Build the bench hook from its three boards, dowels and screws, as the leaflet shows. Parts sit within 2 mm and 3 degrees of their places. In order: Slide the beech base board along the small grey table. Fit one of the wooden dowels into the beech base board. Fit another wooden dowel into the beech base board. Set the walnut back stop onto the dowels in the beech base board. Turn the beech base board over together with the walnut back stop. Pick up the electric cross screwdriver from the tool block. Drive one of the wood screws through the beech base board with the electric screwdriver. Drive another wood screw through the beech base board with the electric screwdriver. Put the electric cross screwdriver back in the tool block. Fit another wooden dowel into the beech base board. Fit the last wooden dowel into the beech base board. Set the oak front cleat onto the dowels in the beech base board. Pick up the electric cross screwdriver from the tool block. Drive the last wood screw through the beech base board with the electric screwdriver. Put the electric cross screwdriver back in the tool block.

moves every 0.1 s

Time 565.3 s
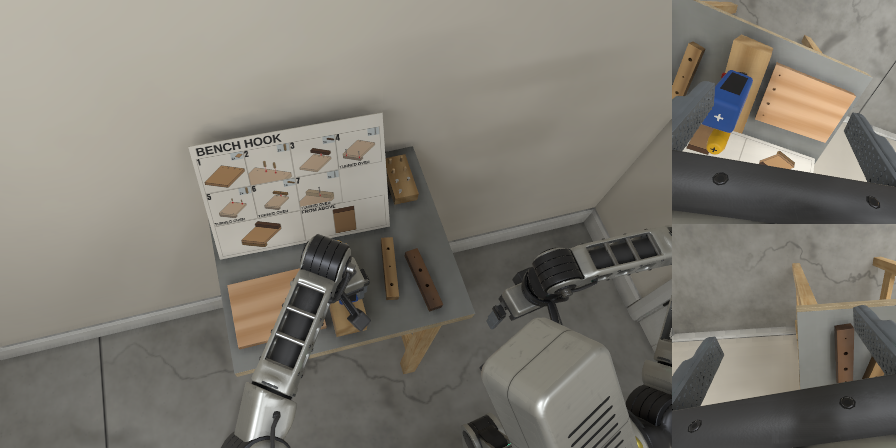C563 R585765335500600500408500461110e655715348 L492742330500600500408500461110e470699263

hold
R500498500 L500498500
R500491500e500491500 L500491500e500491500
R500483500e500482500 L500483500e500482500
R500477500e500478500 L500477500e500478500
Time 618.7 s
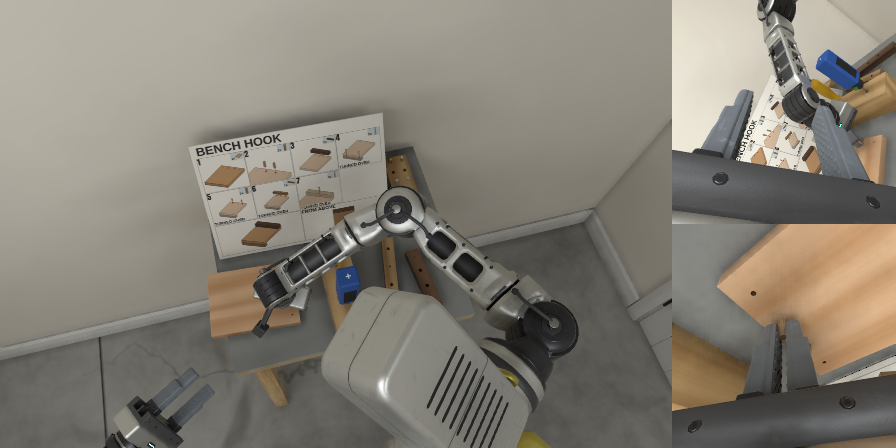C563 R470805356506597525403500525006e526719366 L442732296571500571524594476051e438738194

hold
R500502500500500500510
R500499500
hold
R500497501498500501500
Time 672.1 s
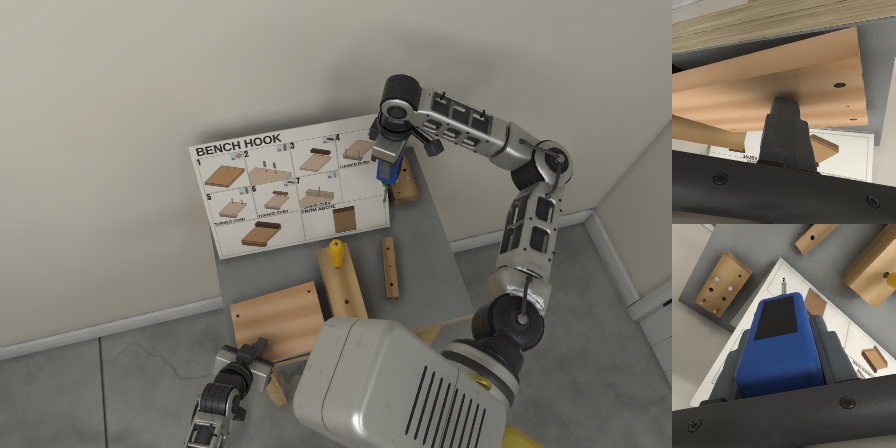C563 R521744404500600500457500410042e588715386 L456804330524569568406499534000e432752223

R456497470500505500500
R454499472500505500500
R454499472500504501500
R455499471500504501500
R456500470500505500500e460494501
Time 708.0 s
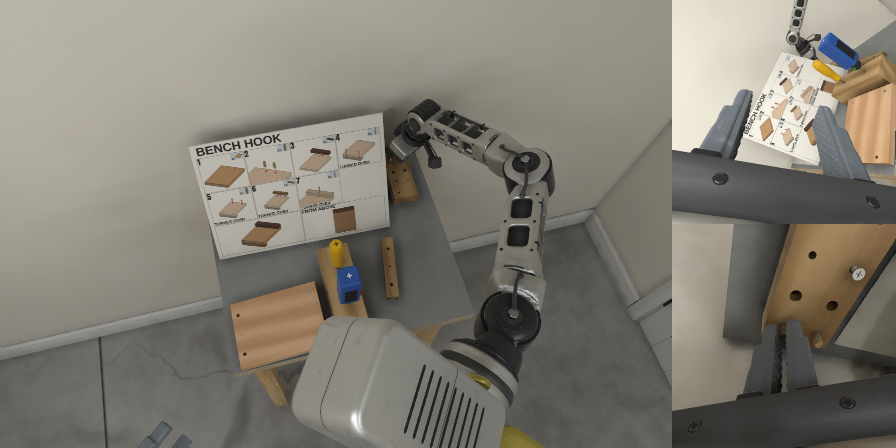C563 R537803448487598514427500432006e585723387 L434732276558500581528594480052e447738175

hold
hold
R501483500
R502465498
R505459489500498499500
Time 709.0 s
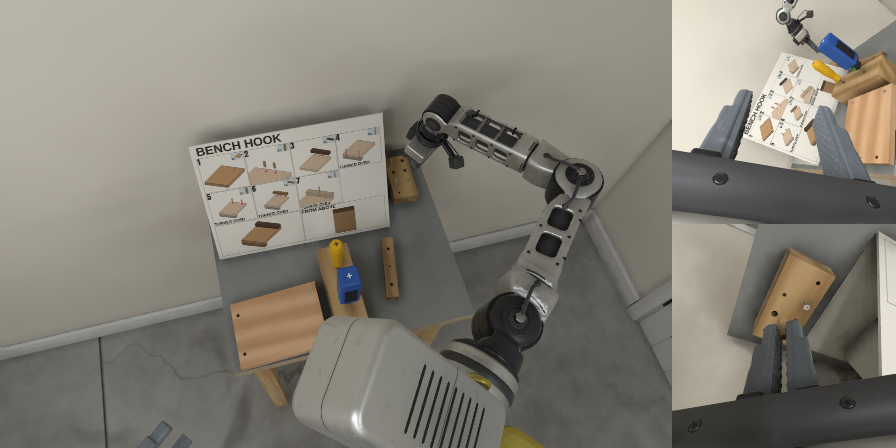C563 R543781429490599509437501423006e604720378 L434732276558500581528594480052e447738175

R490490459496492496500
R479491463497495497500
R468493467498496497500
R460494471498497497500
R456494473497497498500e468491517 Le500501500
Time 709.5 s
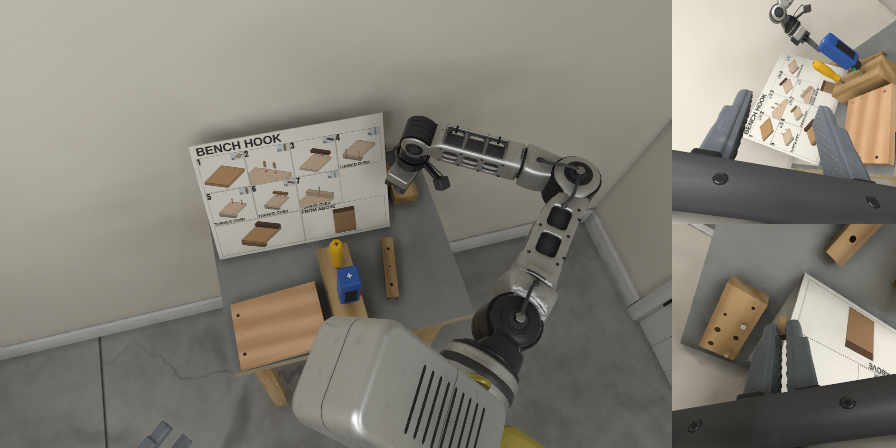C563 R530776410495600504445501417006e600719381 L434732276558500581528594480052e447738175

R455494473498497498500
R455493474499497498500
R455496473498497498500
R454496475498497499500
R454497475499496499500
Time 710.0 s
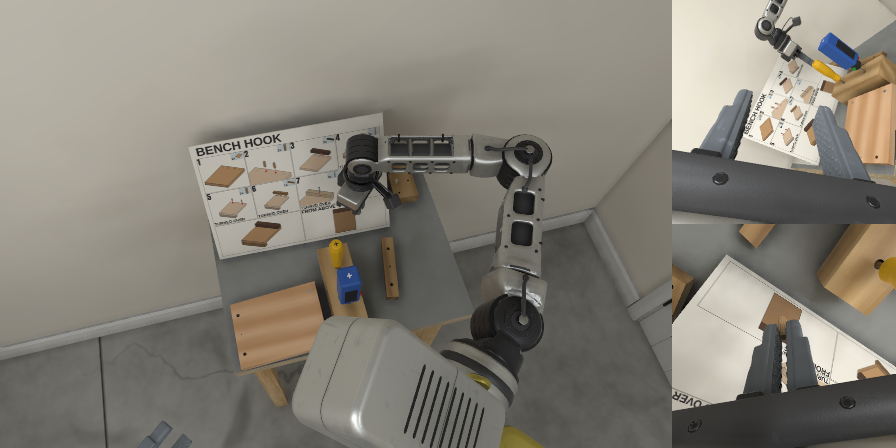C563 R505773395499600501450500414006e577714388 L434732276558500581528594480052e447739175

R453499476499494499500
R453501477500492500500e452494501
R453503478500491500500e454496498
R453504478500492501500e452497494
R455508476500492501500 L500500500
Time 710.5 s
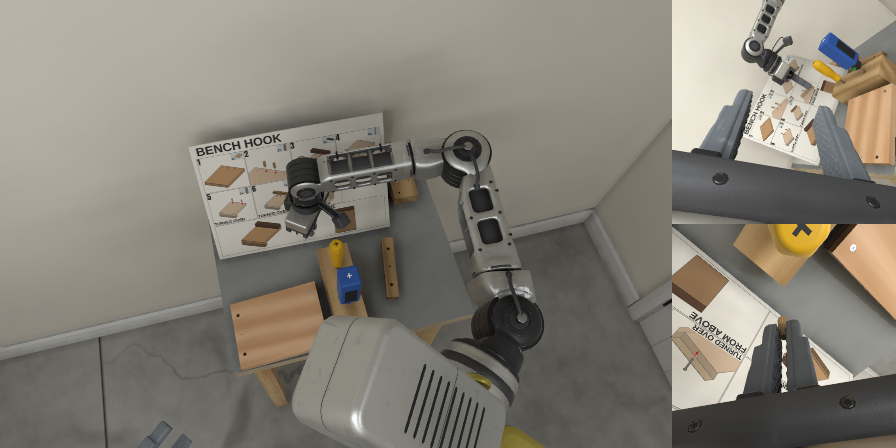C563 R479774382500600500462500407006e550711388 L434732276558500581528594480052e447738175

R457510474501491501500
R460514472501491502500
R463518470501492502500
R466522468501493502500
R467523467502492503500e466509482
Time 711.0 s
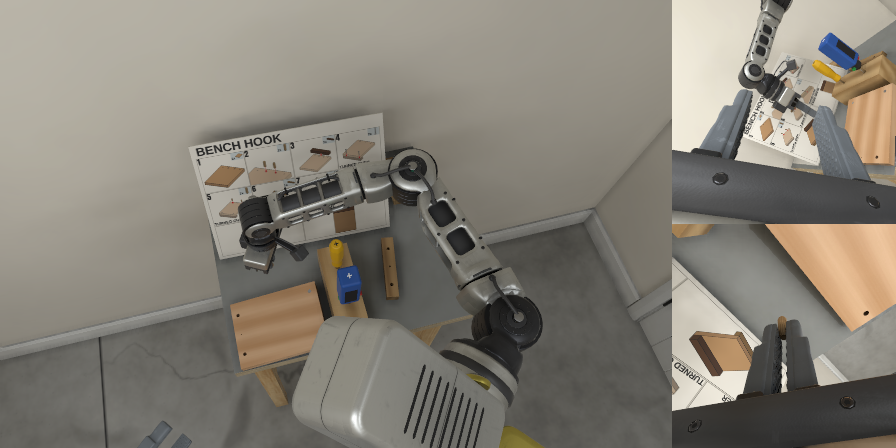C563 R458783366498600502477501403006e528716380 L434732276558500581528594480052e447739175

R468524467502492503500e468509480
R468524466502492503500
R467524466502492503500
R469522468502493503500
R482514480501496502500
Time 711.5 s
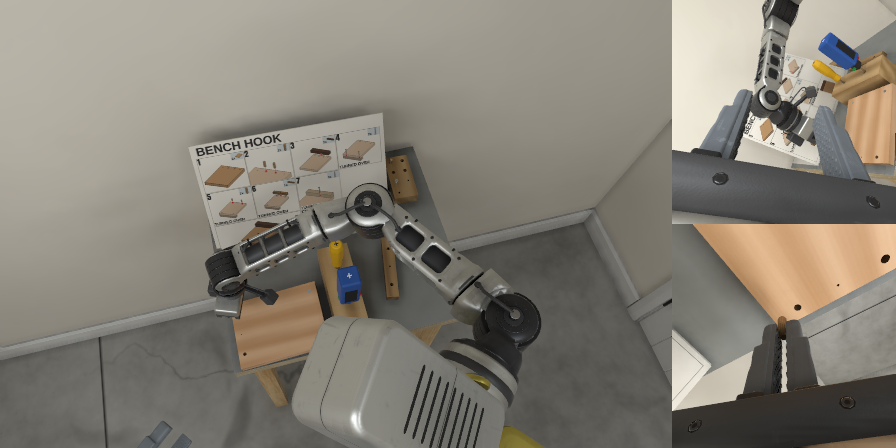C563 R440796347493600505492504400006e510724367 L434732276558500581528594480052e447739175

hold
R500499501
hold
R500501500
R501509500
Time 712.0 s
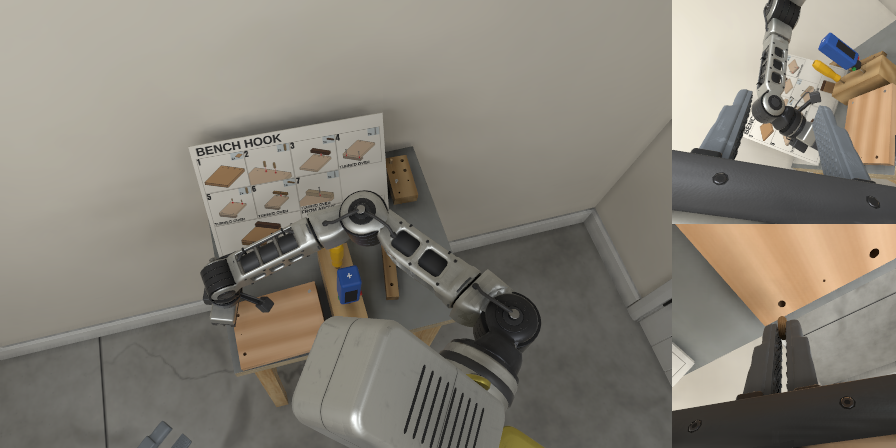C563 R439797346492600505493504400006e509725365 L434732276558500581528594480052e447739175

R502517501
R501517500
R501513500
R502511500e500502499
R502510501
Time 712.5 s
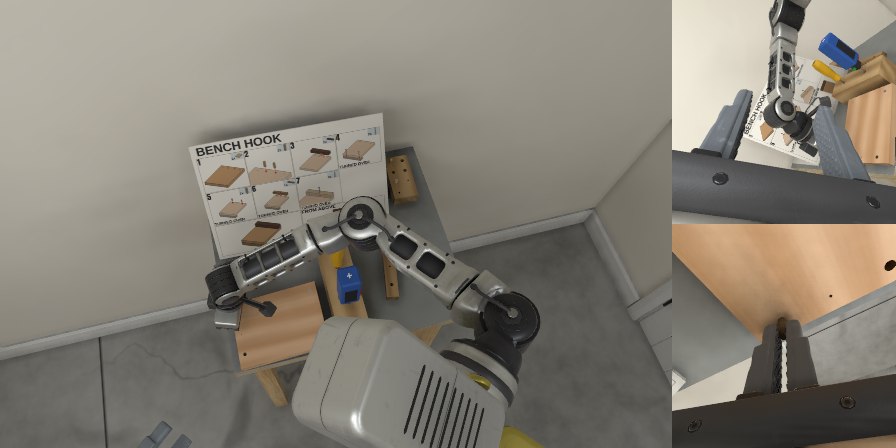C563 R439805346492600505493504400006e509728365 L434732276558500581528594480052e447738175

hold
R501506500
hold
hold
R501502500500499499510
R501499500
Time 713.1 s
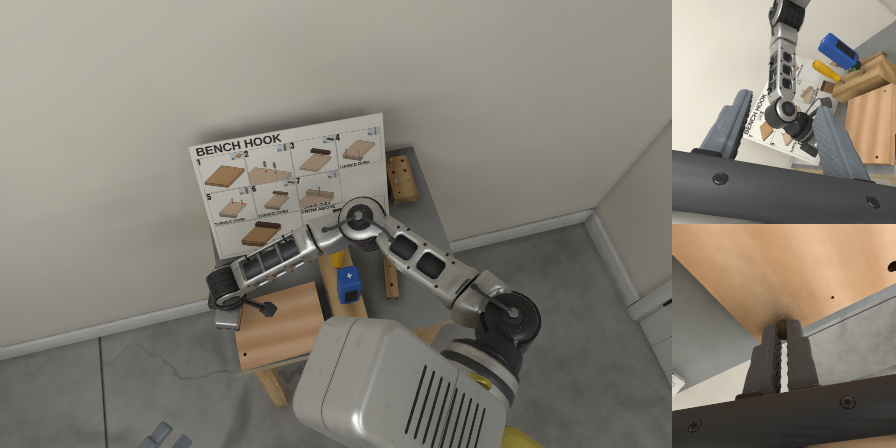C563 R440805346493600505493504400017e509728365 L434732276558500581528594480052e447738175

R500498500500500500500
R499497500500501499500
R499496501500500495500
R499493500499500490500
R500491499499501487500
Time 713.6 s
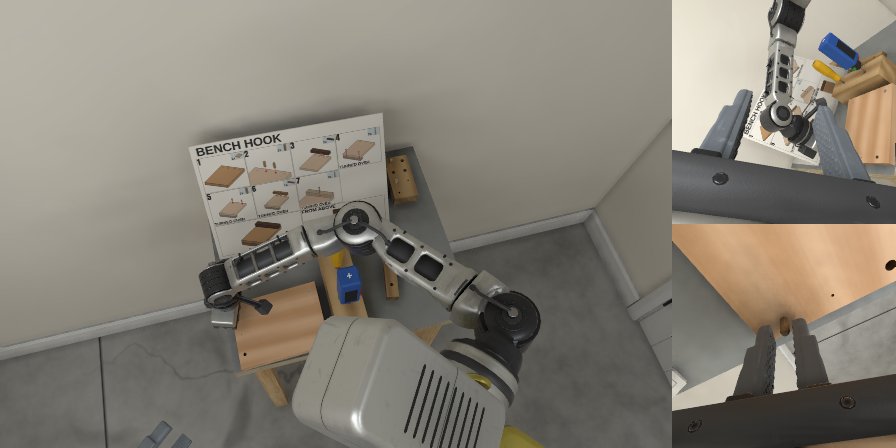C563 R439803346501600504493504400016e506728361 L434732276558500581528594480052e447738175

R500492499499500487500
R500495500499500492500
hold
hold
R500500500500500500484
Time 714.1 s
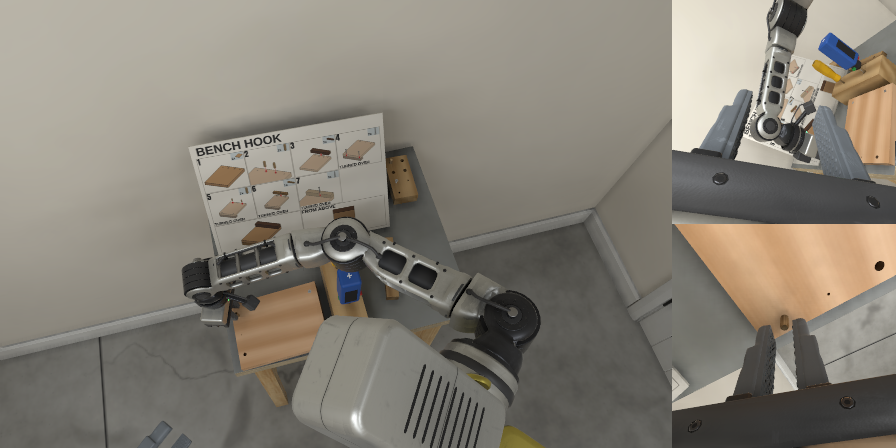C563 R439801346513599503493504400016e501729355 L434732276558500581528594480052e447738175

hold
hold
hold
R500501500
R501506500
R501510500
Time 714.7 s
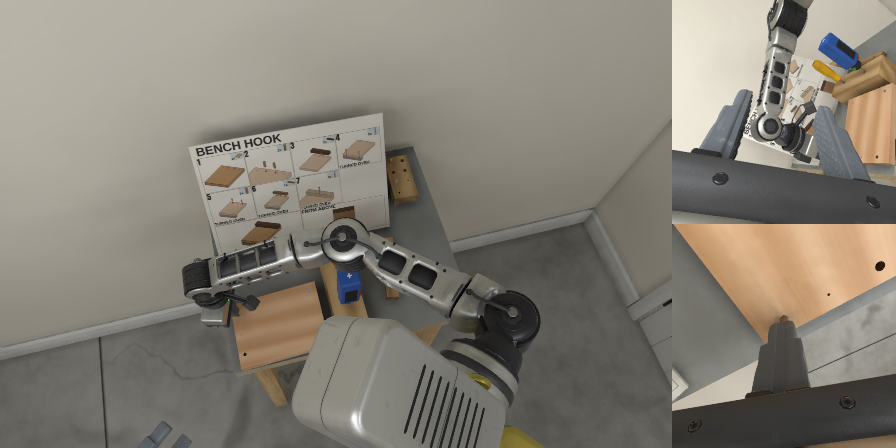C563 R439802346513599503493504400000e501729354 L434732276558500581528594480052e447738175

R501512501
R502514501
R502519501
R503521501500500500500
R503519501
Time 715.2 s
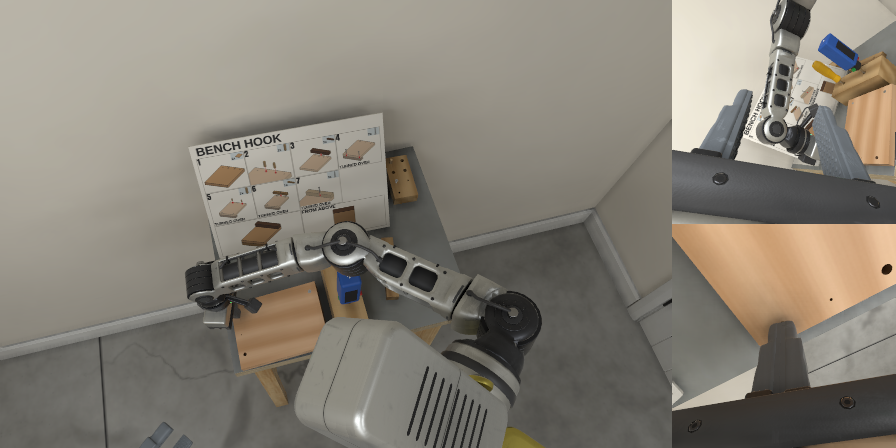C563 R440805346512599503493504400000e501731354 L435731276558500581528594480052e447738175

hold
hold
hold
R501497502
R501477504500500499510e503482508
R510465514500503502507
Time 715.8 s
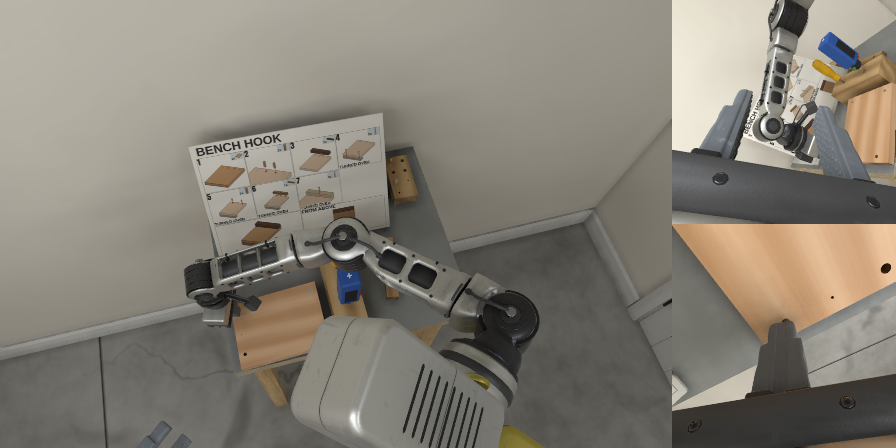C563 R440801347513599503493504400003e502728356 L434732277558500581528594480052e447739175

R523466524499505504506
R530472532499506504500
R532475534499507504505
R533476534499507504500
R533476534499507504505e542485528
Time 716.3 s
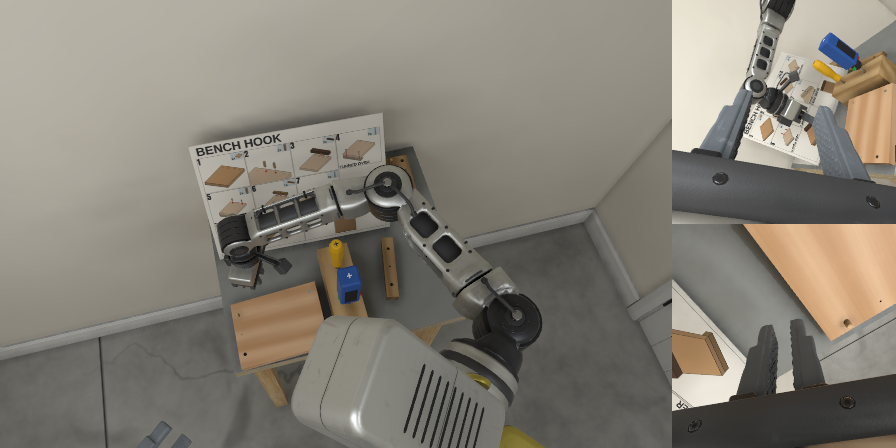C563 R455785363505600501482502402013e522718377 L434732276558500581528594480052e447738175

R534478533499506504500e545485524
R537481531499506503500e545488520
R540484529500506502500
R542487527500506500500
R545491525500507499500
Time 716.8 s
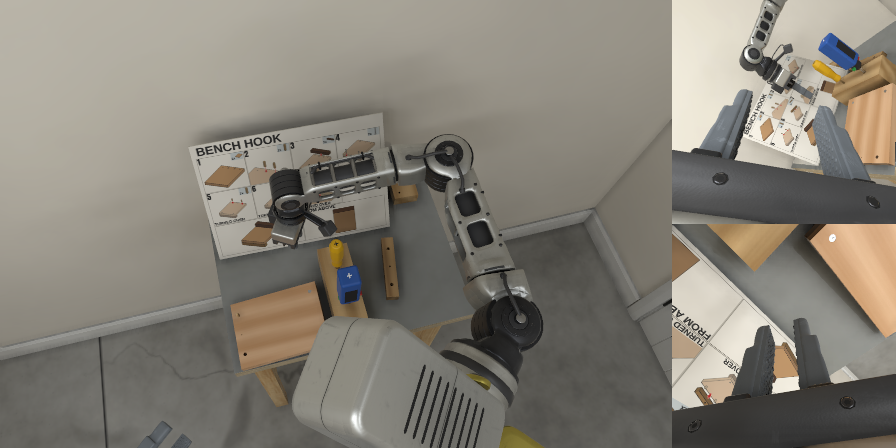C563 R476775380500600500470500405018e548712387 L434732276558500581528594480052e447739175

R547494524500507499500
R548496524500506500500
R547498524500505500500
R546500525501504502500e548502496
R545501526502502504500
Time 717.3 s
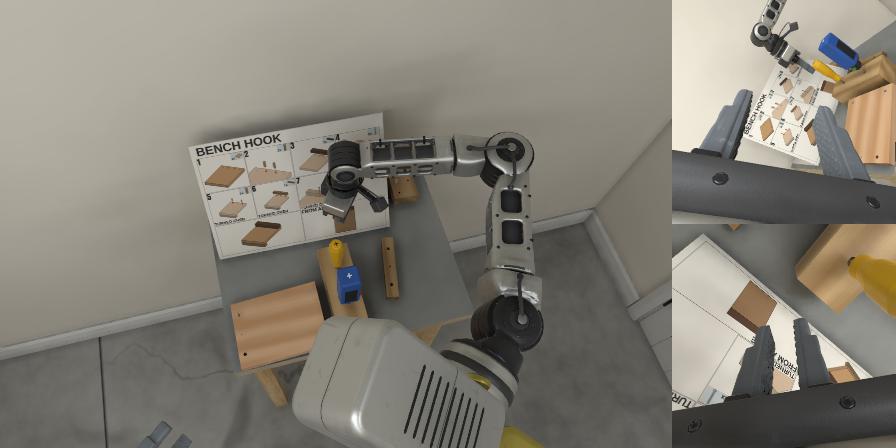C563 R502773394498600501460500408018e575714389 L434732276558500581528594480052e447739175

R545504526502501505500
R544506527503500506500
R544506527503500506500
R544506527503500506500
R544506528503500506500
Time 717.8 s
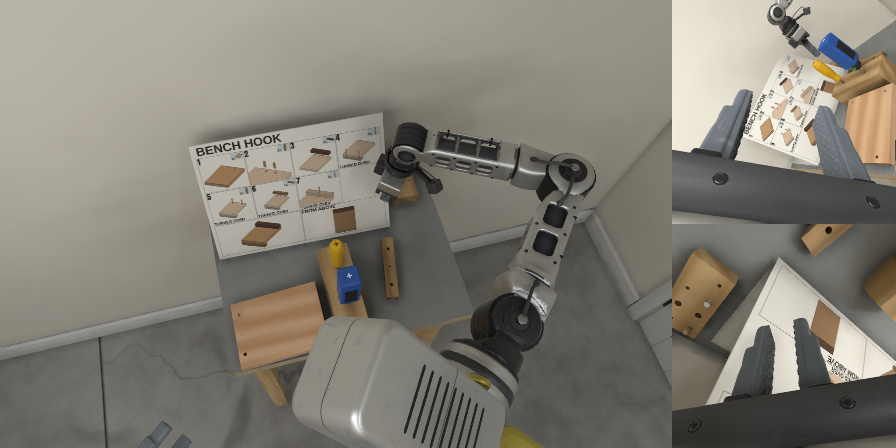C563 R526776408486599506460500409018e601719380 L434732276558500581528594480052e447739175

R542507529503500506500
R533509531503500506500
R523512534503500507500
R510516538504500508500
R499519542505500509500
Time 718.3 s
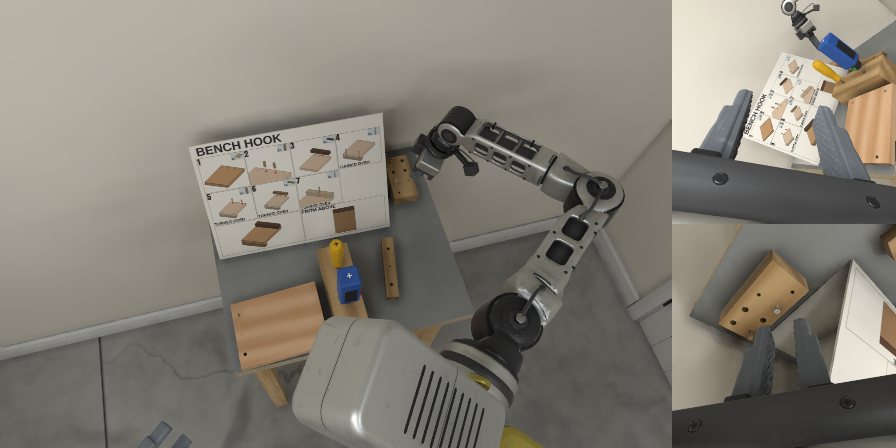C563 R542782427473596511460500408018e611721373 L434732276558500581528594480052e447739175

R489522545505500510500
R485521543504500510500
R489513527503501506500
R496504509
hold
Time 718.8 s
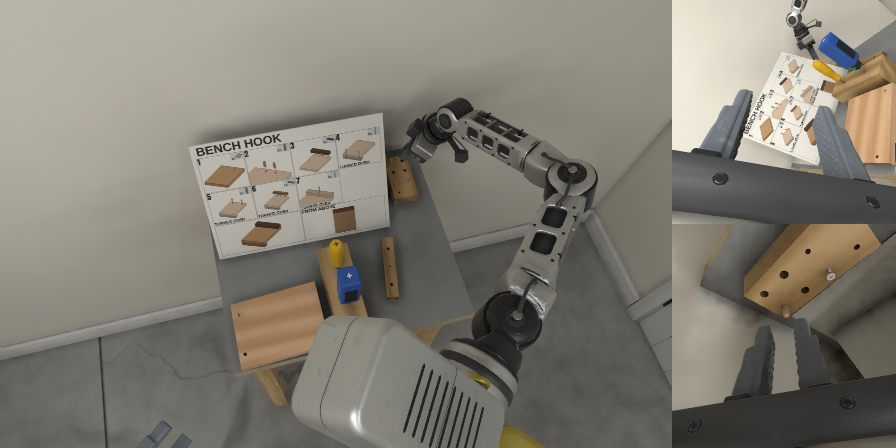C563 R537790443461591517459500409018e602721379 L434732276558500581528594480052e447739175

hold
hold
hold
R489515505
R479529509e472501515
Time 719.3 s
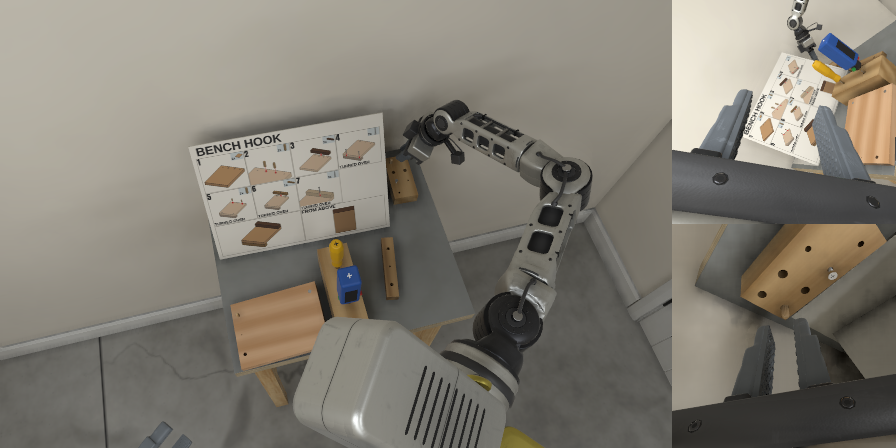C563 R534794445461591517459500409018e600721381 L434732276558500581528594480052e447739175

R479531509e471501514
R487524506e478501510
R495513502e489502504
hold
R500500500
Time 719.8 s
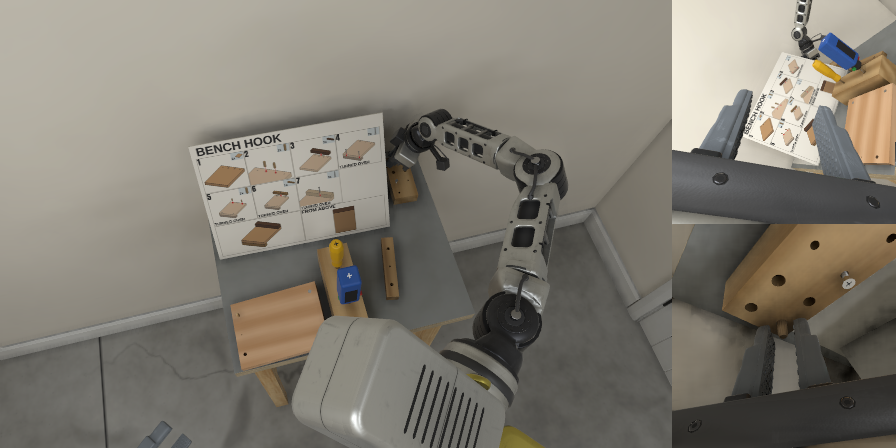C563 R529803447461591517459500409018e590722385 L434732276558500581528594480052e447739175

R500500500500500500482
R500500500
hold
hold
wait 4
R502483500
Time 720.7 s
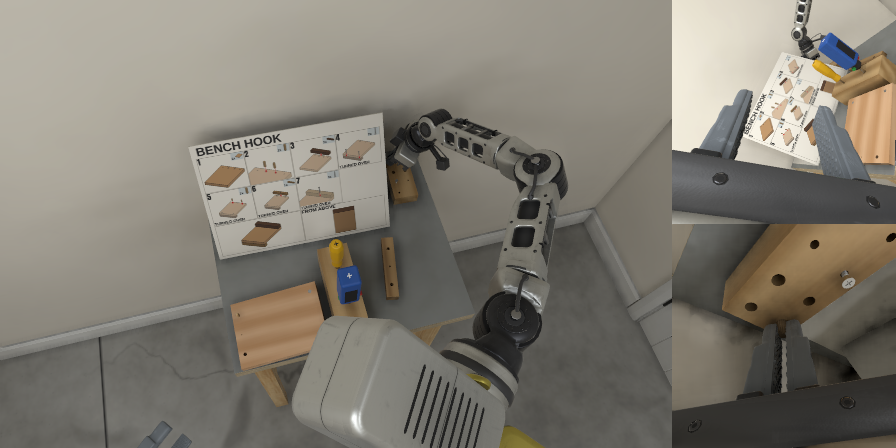C563 R529802447461591517459500409006e590722385 L434732276558500581528594480052e447738175

R505465497
R511460488499500498500
R518465478498500496500
R522474467497500493500
R523481457495499490500
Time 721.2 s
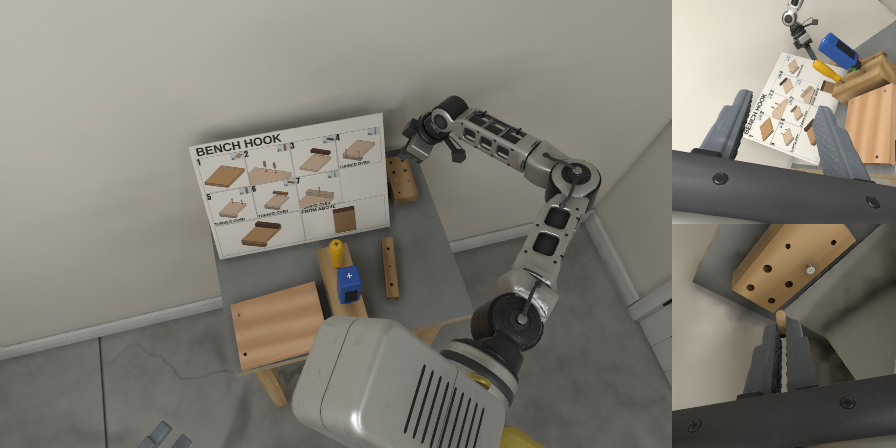C563 R537784438467593515459501409006e604721378 L434732276558500581528594480052e447739175

R517485455494499488500
R508488457494500488500
R494490461495501490500
R481491465496502493500
R468493468496503494500
